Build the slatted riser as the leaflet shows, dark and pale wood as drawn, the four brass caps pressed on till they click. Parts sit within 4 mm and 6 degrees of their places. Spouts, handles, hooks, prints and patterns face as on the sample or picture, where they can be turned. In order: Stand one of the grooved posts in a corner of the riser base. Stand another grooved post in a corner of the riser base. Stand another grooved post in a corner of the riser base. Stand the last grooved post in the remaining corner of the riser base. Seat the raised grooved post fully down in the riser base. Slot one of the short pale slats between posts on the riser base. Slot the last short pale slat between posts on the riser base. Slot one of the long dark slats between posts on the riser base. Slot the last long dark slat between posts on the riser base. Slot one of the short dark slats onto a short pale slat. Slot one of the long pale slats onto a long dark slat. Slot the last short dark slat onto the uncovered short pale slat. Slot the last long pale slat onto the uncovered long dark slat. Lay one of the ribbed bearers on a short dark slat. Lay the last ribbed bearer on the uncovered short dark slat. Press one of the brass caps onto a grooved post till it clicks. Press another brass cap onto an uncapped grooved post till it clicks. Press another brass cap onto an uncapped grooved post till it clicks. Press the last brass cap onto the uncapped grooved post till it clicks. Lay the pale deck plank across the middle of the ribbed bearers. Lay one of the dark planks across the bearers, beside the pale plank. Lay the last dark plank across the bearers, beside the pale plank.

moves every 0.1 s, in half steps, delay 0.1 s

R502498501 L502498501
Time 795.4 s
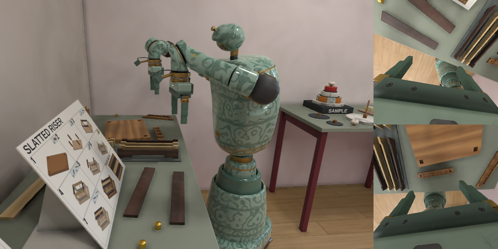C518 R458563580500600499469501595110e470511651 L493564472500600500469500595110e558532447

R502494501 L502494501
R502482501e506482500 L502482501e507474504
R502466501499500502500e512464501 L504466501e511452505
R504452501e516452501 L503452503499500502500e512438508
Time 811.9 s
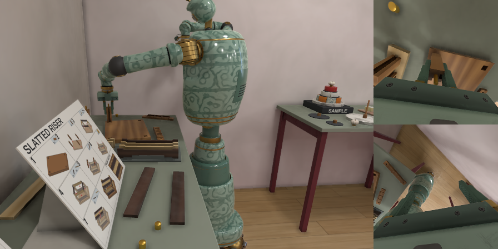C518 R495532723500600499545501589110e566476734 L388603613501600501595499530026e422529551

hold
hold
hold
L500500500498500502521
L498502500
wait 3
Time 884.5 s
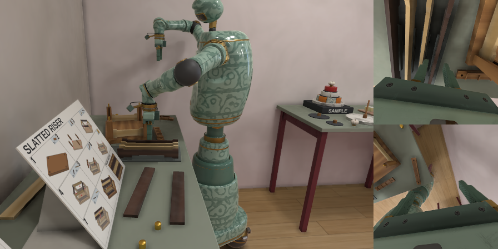C518 R453532693500600499500501600110e511476735 L458608530500600501493499600036e500525477

L502522501
L501510498
hold
hold
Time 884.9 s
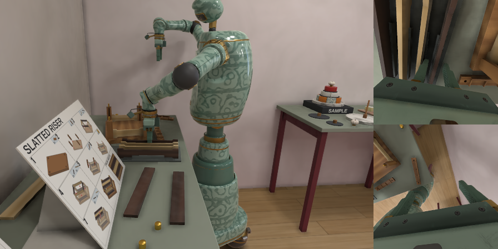C518 R453532693500600499500501600110e511476735 L459614530500600501493499600036e499528477

L500498500499500502464
hold
hold
hold
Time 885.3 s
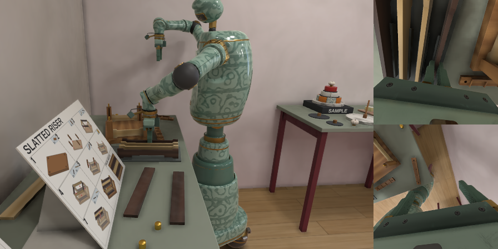C518 R453532693500600499500501600110e511476735 L458614530499600500493500600007e499528477

hold
hold
L502484501
L502466501
L500436500
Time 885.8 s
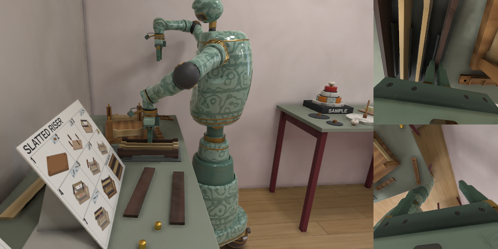C518 R452532693500600499500501600110e511476735 L459612530499600500493500600007e499528477

L499414502
L495398504498504499500
L488400509499508497500e492460498
L467424525501520498500
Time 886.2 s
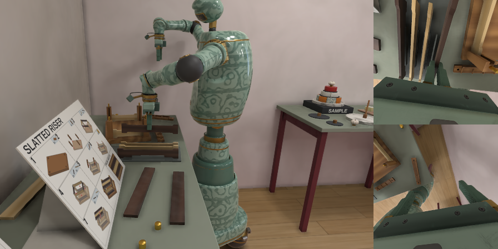C518 R453532693500600499500501600110e511476735 L458593531499600500495500600007e502521475

L449454540500532500500
L440476549500538500500
L439486550500538500500
L440492549500538500500
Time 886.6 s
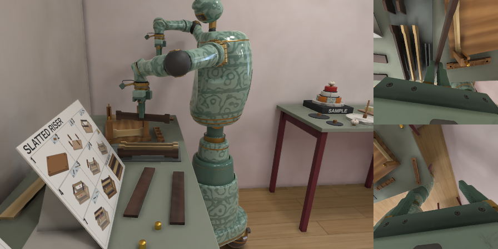C518 R452532693500600499500501600110e511476735 L447584540500600500518500598007e491518480

L440492549499538502500
L440492549501538503500
L440492549501538503500
L440492549500538500500
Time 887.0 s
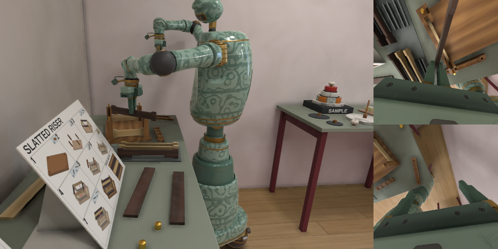C518 R452532693500600499500501600110e511476735 L434582550500600500545500589007e478519490

L439492550500538500500
L440492549499536502500
L440492549501536503500
L440492549501538503500
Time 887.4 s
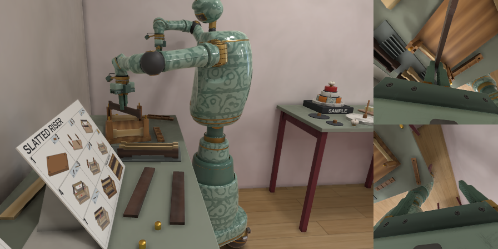C518 R452532693500600499500501600110e511476735 L421581561501600500568500573007e467520502

L440492549501538503500
L440492549499538502500
L441494547499538502500
L445494544499534502500
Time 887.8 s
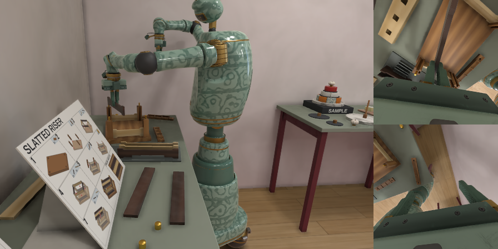C518 R452532693500600499500501600110e511476735 L408579572500600500586500551007e459521516

L450496538501530503500
L461498528501524503500
L474502517499516502500
L486504508500508500500
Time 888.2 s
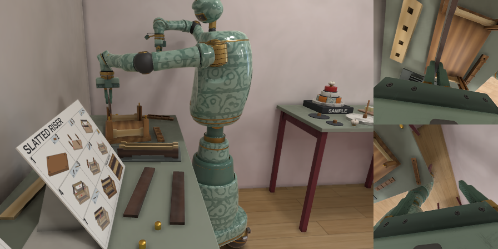C518 R452532693500600499500501600110e511476735 L399578579500600500595500532007e455522531

L496504502
L500502500
hold
hold
L503510502
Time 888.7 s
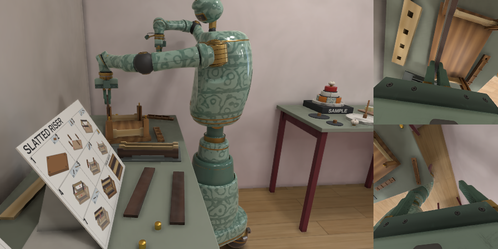C518 R452532693500600499500501600110e511476735 L398579580500600500595500530007e454523534

L505522503
L503532502
L503534499
L503528499
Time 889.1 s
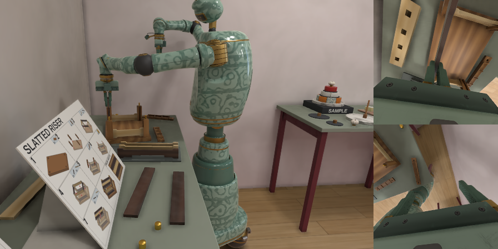C518 R452532693500600499500501600110e511476735 L398584580500600500595500530007e455525534

L502520501
L500510500
L500508500502500501500
hold
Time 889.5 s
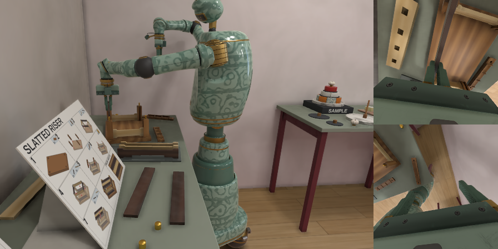C518 R453532693500600499500501600110e511476735 L398588581500600499595500530007e455528536

hold
hold
L500498500
L500496500
L499496502502500501500
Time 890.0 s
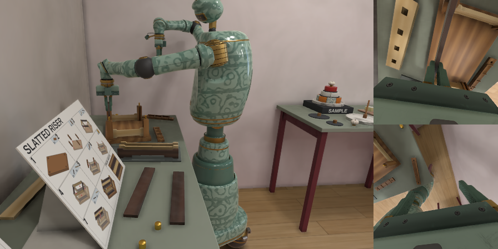C518 R453532693500600499500501600110e511476735 L398589581500600499595500530007e455528535

L498498503
L498502503
hold
L500502500
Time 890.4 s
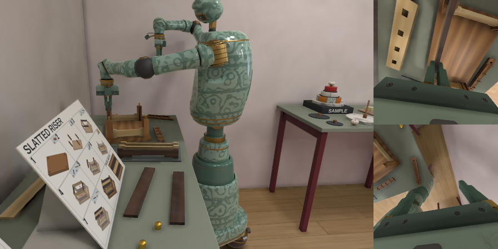C518 R453532693500600499500501600110e511476735 L398589581500600500596500530007e455528536

hold
hold
hold
L500512500503500502500
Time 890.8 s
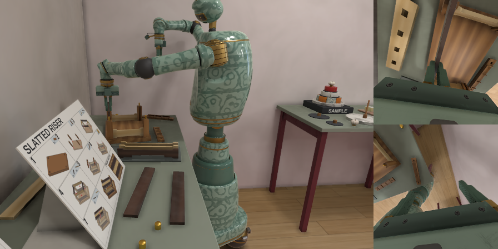C518 R452532693500600499500501600110e511476735 L398589581500600500596500530007e455528536

L500528500505500503500
L501548498
L501560498
L501566498
